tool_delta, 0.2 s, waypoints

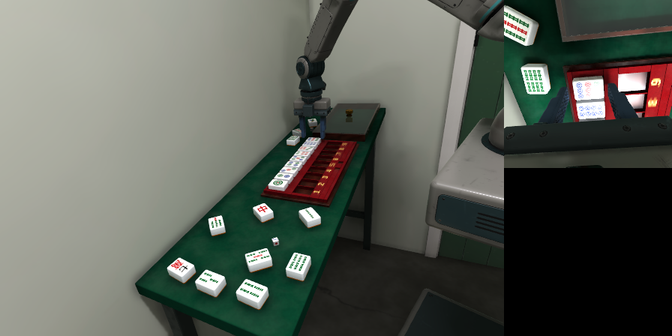R 158 373 958, -1 100 1, 88 1 -48, 56. Camera 421, -6 44 90, 99 14 0

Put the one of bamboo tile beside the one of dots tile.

R513497481501499507500
